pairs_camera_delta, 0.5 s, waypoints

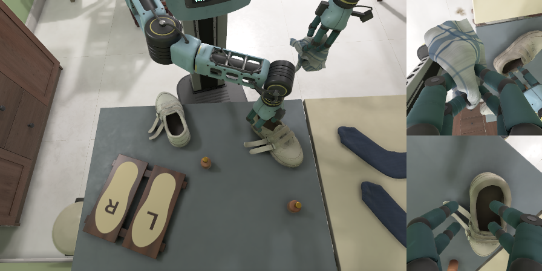R 197 -50 762, 6 39 92, 82 -54 17, 43, tips 18 -30 131, 19 30 131, -19 30 131, -19 -30 131. L 329 -270 693, -13 46 88, -14 87 -48, 0, tips 20 4 132, 19 -11 133, -19 -1 129, -19 11 134. Base. Camera 795, -6 -39 -92

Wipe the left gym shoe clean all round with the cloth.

R: position x=+0 y=+7 z=+13 grip=-10 thumb thumb_x=+0 thumb_y=+5 thumb_z=+0 index index_x=+0 index_y=-4 index_z=+0 middle middle_x=+0 middle_y=-5 middle_z=+0 ring ring_x=+0 ring_y=+5 ring_z=+0 | L: position x=+0 y=+0 z=+0 thumb thumb_x=-1 thumb_y=-16 thumb_z=-8 index index_x=+0 index_y=+25 index_z=-13 middle middle_x=+0 middle_y=+15 middle_z=-8 ring ring_x=+0 ring_y=-26 ring_z=-14 | base forward=+0 left=+0 turn_left=+0.0
